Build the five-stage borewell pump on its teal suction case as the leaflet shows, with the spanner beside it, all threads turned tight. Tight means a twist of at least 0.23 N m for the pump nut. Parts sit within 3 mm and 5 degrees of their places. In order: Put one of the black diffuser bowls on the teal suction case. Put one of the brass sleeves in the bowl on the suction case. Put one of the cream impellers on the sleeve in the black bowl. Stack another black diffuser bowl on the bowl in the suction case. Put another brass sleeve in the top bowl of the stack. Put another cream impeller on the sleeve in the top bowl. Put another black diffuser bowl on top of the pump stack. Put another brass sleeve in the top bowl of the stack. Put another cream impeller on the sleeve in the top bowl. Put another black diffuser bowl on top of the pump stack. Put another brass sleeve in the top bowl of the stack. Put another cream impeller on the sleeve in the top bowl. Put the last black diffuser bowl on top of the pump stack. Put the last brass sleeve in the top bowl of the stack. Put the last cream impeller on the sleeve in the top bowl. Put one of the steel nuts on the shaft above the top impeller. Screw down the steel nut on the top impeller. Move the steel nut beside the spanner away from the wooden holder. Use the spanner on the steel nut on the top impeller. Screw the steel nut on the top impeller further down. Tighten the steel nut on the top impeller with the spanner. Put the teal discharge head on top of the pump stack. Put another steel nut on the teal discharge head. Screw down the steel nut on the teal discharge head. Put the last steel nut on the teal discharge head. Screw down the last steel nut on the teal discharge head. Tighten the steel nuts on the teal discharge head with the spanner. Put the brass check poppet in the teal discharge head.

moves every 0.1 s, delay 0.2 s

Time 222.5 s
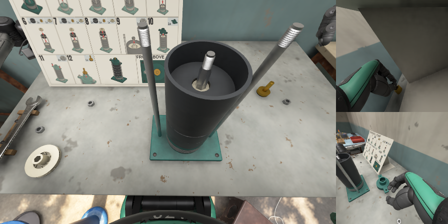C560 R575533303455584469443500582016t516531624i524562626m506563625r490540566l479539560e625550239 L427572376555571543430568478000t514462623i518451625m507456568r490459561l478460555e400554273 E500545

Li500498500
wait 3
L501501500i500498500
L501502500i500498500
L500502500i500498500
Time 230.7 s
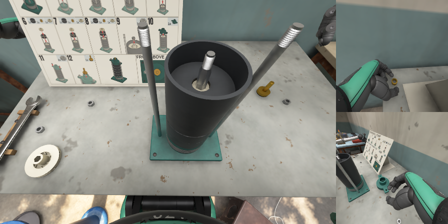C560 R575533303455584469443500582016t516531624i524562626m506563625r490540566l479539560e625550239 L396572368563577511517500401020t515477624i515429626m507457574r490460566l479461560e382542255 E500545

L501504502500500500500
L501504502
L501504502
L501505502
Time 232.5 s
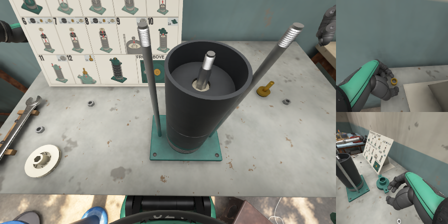C560 R575533303455584469443500582016t516531624i524562626m506563625r490540566l479539560e625550239 L397576370563577511517500401014t515475624i515434626m507457574r490460566l479461560e384544257 E500545

Li500506500
Lt500496500i501507499
L500500500t500498500i501504499
Lt501491498i502510497m500500498r500500498l500500498
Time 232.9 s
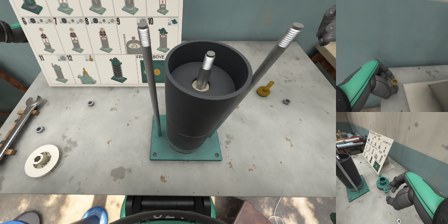C560 R575533303455584469443500582016t516531624i524562626m506563625r490540566l479539560e625550239 L397576370563577511517500401009t515472624i515439626m507457574r490460566l479461560e384544257 E500545

Lt501488497i502511496m500500497r500500497
Lt501491497i501508497m500500497r500500497l501500497
Lm500500497r500500497
Lm500500497r500500497l501499498
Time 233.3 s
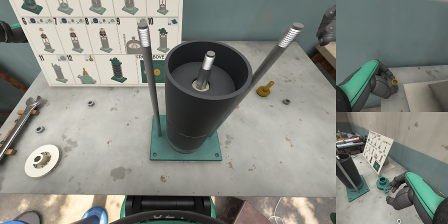C560 R575533303455584469443500582016t516531624i524562626m506563625r490540566l479539560e625550239 L397577370563577511517500401008t515471624i516441625m507457571r490460563l479461557e384544257 E500545

Lm500500497r500500497l501500498
Lm500500497r500500497l500500498
hold
L498493498m500500497r500499497l500500498
L497485495
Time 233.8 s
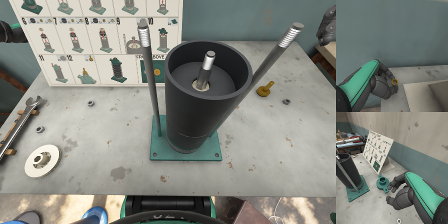C560 R575533303455584469443500582016t516531624i524562626m506563625r490540566l479539560e625550239 L397577370563577511517500401008t515471624i516440625m507456567r490460560l479460554e384544257 E500545

L496484482500502500500
L497489466500504500500m500499498r500499499l500499499
L498493452500506500500
L499494446500507499500t501490498i502510497r500499499l500499499
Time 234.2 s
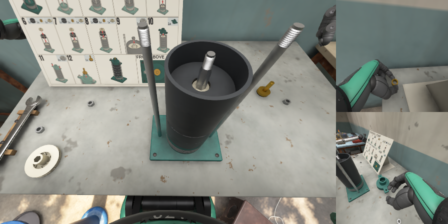C560 R575533303455584469443500582016t516531624i524562626m506563625r490540566l479539560e625550239 L397572367563577510516500401008t515471624i516440625m507456565r490459557l479460552e382542254 E500545

L499495443500507499500t501488497i502512496r499499499l500499499
L499495443500507499500t501486496i502514495r499499499
L500493443500508500500t501484495i502516494
L500491444499508500500t502483495i503517494r500499500e501459458
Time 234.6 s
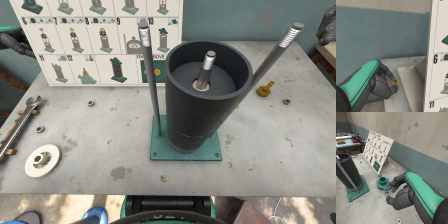C560 R575533303455584469443500582016t516531624i524562626m506563625r490540566l479539560e625550239 L396570346564577505508500400008t515471624i516440625m507455563r490458556l478459551e375534236 E500545

L499480451499511499500e503472468
L499466462500515499500
L508457476500517500500t502483495
L520455487500516502500
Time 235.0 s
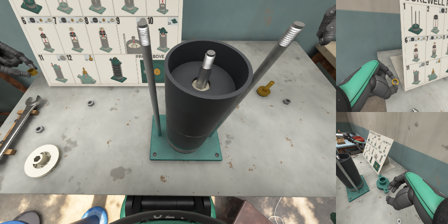C560 R575532302455584469443500582016t516531624i524562626m506563625r490540566l479539560e625550239 L396566324564577498497500400007t515470624i517441625m507455563r490457556l478458551e374518219 E500545

L534461491500513503500
L544469488500509503500
L549475483500508501500
L550477481500509499500
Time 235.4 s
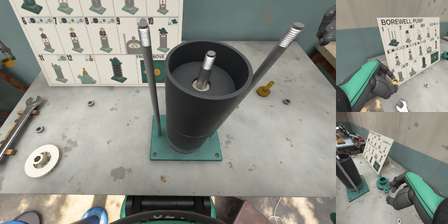C560 R575533303455584469443500582016t516531624i524562626m506563625r490540566l479539560e625550239 L403549316560579485476500403007t515470624i517441626m507455563r490457556l478458551e375516217 E500545

L550479481500511497500
L550480481499512497500
L547480481499511497500t503483495
L543482482499509497500
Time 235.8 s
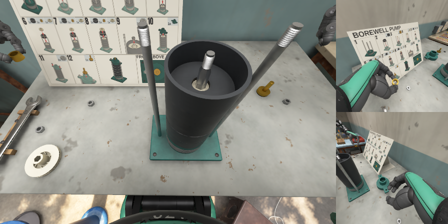C560 R575533303456584469443500582016t516531624i524562626m506563625r490540566l479539560e625550239 L426539307557579476462500408007t515470624i517441626m507455563r490457556l478458551e375515216 E500545

L533486486499506498500
L522491490499504499500
L512495495t503485495i501515494
L507497497500502499500t503491498i500510497
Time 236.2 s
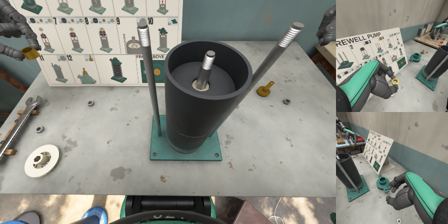C560 R575533303455584469443500582016t516531624i524562626m506563625r490540566l479539560e625550239 L441533301556577469452500412007t516470624i517441626m507455563r490457556l478458551e374516218 E500545

L504498498500501499500t502494499i500507498
Li500507498
Lt500493498
hold
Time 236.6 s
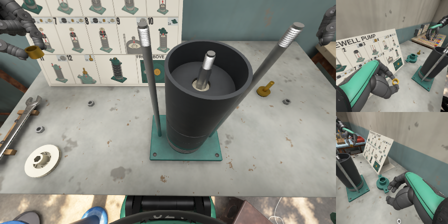C560 R575533303455584469443500582016t516531624i524562626m506563625r490540566l479539560e625550239 L445532299555577468450500413008t518471624i516440626m507455563r490457556l478458551e374517219 E500545

hold
R500498500 L500498500
R500492499e499494500 L500492499e500494499
R500484498501500500500e498486499 L500484498501500500500e499488499
